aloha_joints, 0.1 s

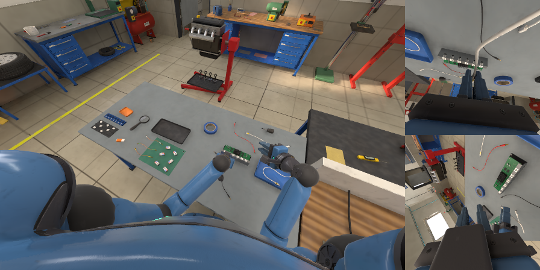R joints 18 -10 141 35 -84 68, 479 -216 316, 77 34 -54, -55 -8 -83, 22. L joints -41 3 105 -12 -74 24, 477 -74 142, 55 -21 -81, 30 95 -4, 10. Torso joints 817. Base. Camera 102 12 873, 58 10 -81, 16 -99 0
[-0.723, 0.045, 1.841, -0.215, -1.297, 0.423, 0.10, 0.323, -0.168, 2.455, 0.606, -1.459, 1.186, 0.23, 0.817, 0.000, 0.000, 0.000]

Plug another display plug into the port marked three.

[-0.749, 0.073, 1.676, -0.248, -1.188, 0.465, 0.00, 0.331, -0.162, 2.454, 0.588, -1.456, 1.192, 0.23, 0.817, 0.000, 0.000, 0.000]
